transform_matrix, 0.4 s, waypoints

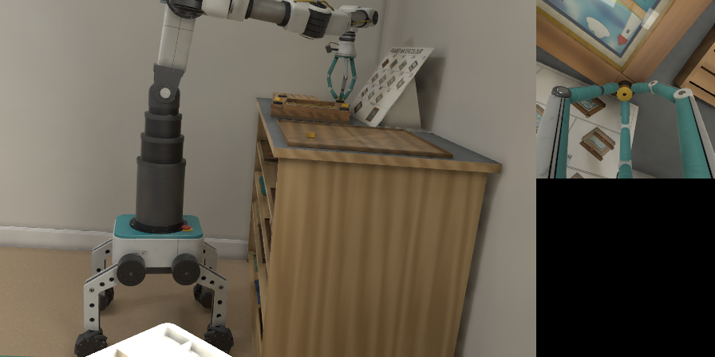R 662 133 868, 0 0 -100, 20 98 0, 23, tips 0 -19 199, 14 9 199, -16 8 200. Base. Camera -66 -1784 1016, 23 94 -23, 97 -22 8
matrix: -0.980 0.197 -0.001 0.662 0.197 0.980 0.001 0.133 0.001 0.001 -1.000 0.868; gripper: 0.023; thumb: 0.000 -0.019 0.199; index: 0.014 0.009 0.199; middle: -0.016 0.008 0.200
base: 0.000 0.000 0.000

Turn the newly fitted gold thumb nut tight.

matrix: -0.624 -0.781 0.004 0.661 -0.781 0.624 -0.001 0.131 -0.001 -0.004 -1.000 0.868; gripper: 0.029; thumb: 0.000 -0.021 0.199; index: 0.018 0.011 0.199; middle: -0.018 0.011 0.200
